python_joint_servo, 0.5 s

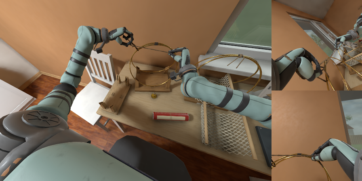R joints 72 40 -71 110 135 64 -56, 559 56 1073, 53 78 -33, 73 -22 65, 0, tips 12 37 105, 17 42 105, 4 39 106. L joints 35 49 7 96 125 -71 -20, 551 253 1092, 36 -62 -70, -41 56 -72, 0, tips 15 -33 91, 16 -43 92, 5 -38 53. Torso joints 240. Base. Head 24 49. Camera 131 33 1354, 50 27 -82, 40 -91 -5
right.servo_j([1.254, 0.702, -1.246, 1.927, 2.351, 1.112, -0.977])
right.gripper.move(0.000)
right.move_thumb(0.012, 0.037, 0.105)
right.move_index(0.017, 0.042, 0.105)
right.move_middle(0.004, 0.039, 0.106)
left.servo_j([0.604, 0.848, 0.119, 1.684, 2.190, -1.234, -0.351])
left.gripper.move(0.000)
left.move_thumb(0.015, -0.033, 0.091)
left.move_index(0.016, -0.043, 0.092)
left.move_middle(0.005, -0.038, 0.053)
torso.move(0.240)
base.move(0.000, 0.000, 0.000)
head.move(0.416, 0.851)

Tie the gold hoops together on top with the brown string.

right.servo_j([1.390, 0.794, -1.246, 1.899, 2.448, 1.073, -1.099])
right.move_thumb(0.014, 0.048, 0.102)
right.move_index(0.017, 0.033, 0.102)
right.move_middle(0.004, 0.035, 0.104)
left.servo_j([0.676, 0.870, 0.155, 1.700, 2.184, -1.187, -0.320])
left.move_thumb(0.016, -0.042, 0.086)
left.move_index(0.018, -0.036, 0.088)
